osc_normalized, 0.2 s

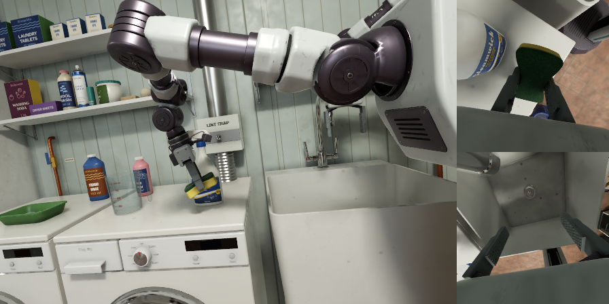R 510 60 493, 0 0 -100, 0 -100 0, 104. L 313 555 396, 12 -26 -96, -97 -26 -5, 42. Camera -364 356 562, 98 15 -10, 13 -98 -13

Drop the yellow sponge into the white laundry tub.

[0.000, 0.000, 0.000, 0.000, 0.000, 0.000, -1.00, 0.016, -0.300, 0.045, -0.161, -0.051, -0.011, 0.25]
